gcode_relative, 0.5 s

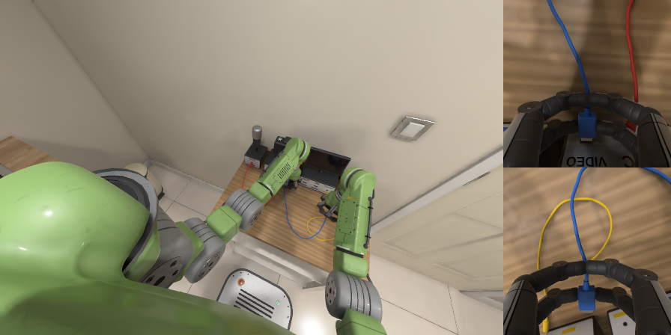R 495 -149 59, 0 0 -100, 37 93 0, 0, tips 18 -6 130, 18 4 130, -18 15 129, -18 -17 130. L 580 61 30, 0 0 -100, 0 100 0, 0, tips 19 7 130, 18 -4 130, -18 -16 130, -18 16 130. Base. Camera 102 31 746, 56 26 -79, 42 -91 0

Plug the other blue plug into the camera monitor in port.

T1 G91 G1 X-0.4 Y0.1 Z0.2
T2 G91 G1 X11.1 Y-0.2 Z0.2 A0.0 B0.0 C0.0 S0.4
T2 M100 (index) 0.0 1.0 -1.5
M100 (base) -0.3 0.1 0.0
